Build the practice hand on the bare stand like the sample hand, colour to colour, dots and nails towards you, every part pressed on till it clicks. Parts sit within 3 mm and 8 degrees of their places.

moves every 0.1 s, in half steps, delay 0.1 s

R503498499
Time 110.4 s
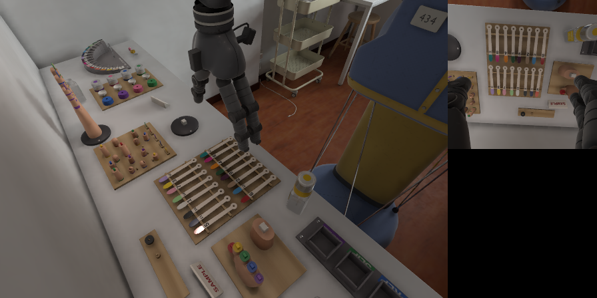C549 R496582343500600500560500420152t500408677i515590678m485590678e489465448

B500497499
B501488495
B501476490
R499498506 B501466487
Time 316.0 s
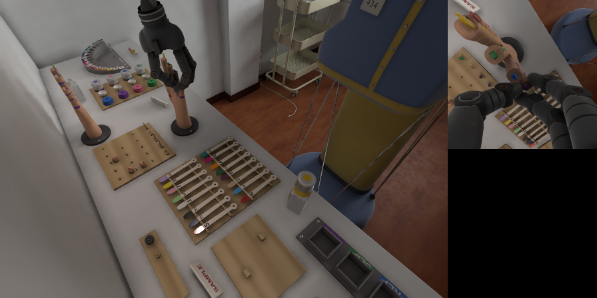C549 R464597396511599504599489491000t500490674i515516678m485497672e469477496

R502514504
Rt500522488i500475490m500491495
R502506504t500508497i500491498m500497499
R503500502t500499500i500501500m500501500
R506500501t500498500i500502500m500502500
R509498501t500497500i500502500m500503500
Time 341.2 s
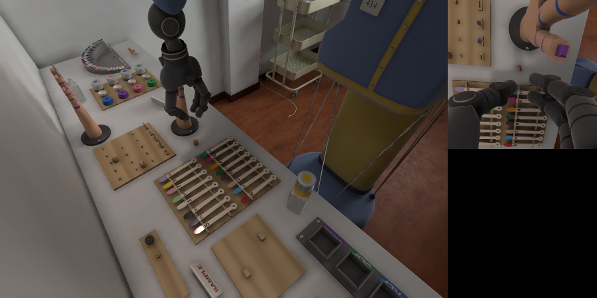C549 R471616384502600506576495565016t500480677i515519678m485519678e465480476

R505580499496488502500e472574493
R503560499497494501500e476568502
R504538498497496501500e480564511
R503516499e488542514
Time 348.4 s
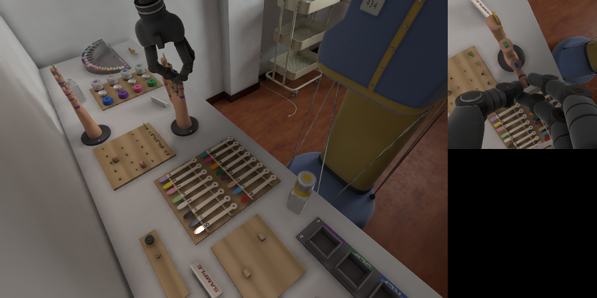C549 R465589395507598518599491510000t500491675i515516678m485499673e473466481

R502508504502488501500
R502508501500506500500
R502510501500522500500
R502514501500506500500
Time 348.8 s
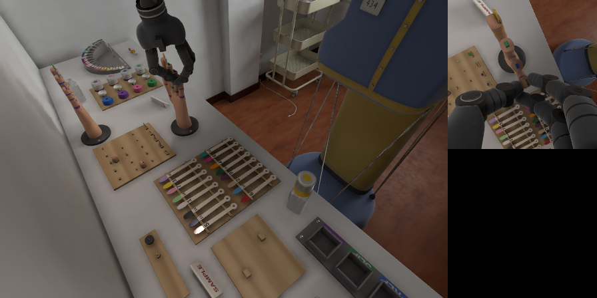C549 R464591395507598519599492509000t500491675i515516678m485499673e473466480

R503514502500482500500e500502493
R503514502500488500500e500502496
R503514502498506499500
R500514504493508496500t500529483i500470487
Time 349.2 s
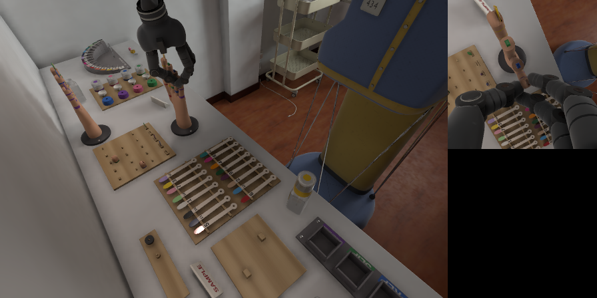C549 R464592395506598519599491512000t500491674i515516678m485499673e473466479

R499512506488504493500
R499508506487500490500
R501506505487500490500
R502506504491500495500
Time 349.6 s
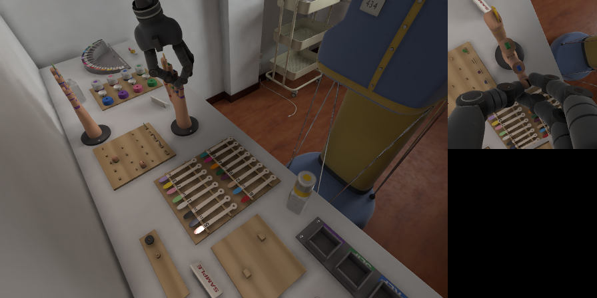C549 R464592396512598512598486511000t500492674i515518679m485500673e471470486

hold
hold
R503502499t500514493i500483494m500493497
R503498499498500499500t500501500i500499500m500499500
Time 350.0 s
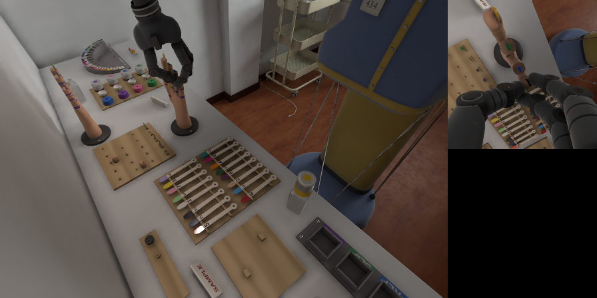C549 R464592396514599510598485511000t500492674i515518679m485500673e471472490

R507498500t500499500i500501500m500501500
R511496502t500498500i500502500m500502500
R509484501t500497499i500503499m500504499
R505468499t500493500i500504499m500511501
